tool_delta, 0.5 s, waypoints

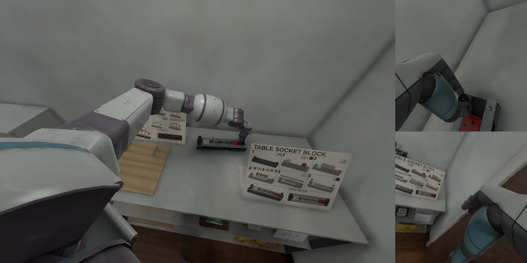R 465 142 -285, 0 100 0, 56 0 83, 119, tips 21 -14 152, 30 130 154, 6 130 154. L 309 661 618, 1 100 2, -77 1 -64, 9, tips 27 -36 154, 23 -77 155, 9 -55 79. Base. Head 34 44. Camera 730, 0 70 72, 100 0 0

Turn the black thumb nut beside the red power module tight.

R500499500500501500500t500500500i500500500m500500500 L500500478500500500512t496508499i499490500m500501507 B500500500
